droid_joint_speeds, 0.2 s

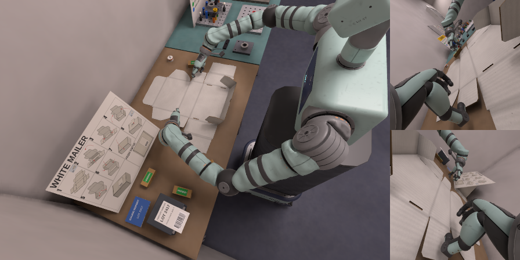R joints 51 49 -55 72 127 -48 -57, 567 -165 38, 19 23 -95, 29 91 28, 29, tips 13 11 91, 13 68 92, 5 37 62. L joints 41 33 -28 74 102 -65 -41, 565 128 37, 19 -24 -95, -31 91 -29, 28, tips 14 -11 90, 13 -68 92, 5 -36 63. Torso joints 305. Base. Camera 228 515 896, 25 -38 -89, -93 -34 -12

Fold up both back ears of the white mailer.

[0.00, 0.03, -0.01, 0.01, 0.00, 0.00, 0.02, 0.63, 0.000, 0.000, 0.000, 0.000, 0.000, 0.000, 0.000, 0.000, 0.000, 0.00, 0.00, 0.01, -0.01, 0.01, 0.00, -0.01, 0.63, 0.000, 0.000, 0.000, 0.000, 0.000, 0.000, 0.000, 0.000, 0.000, 0.000, 0.000, 0.000, 0.00]
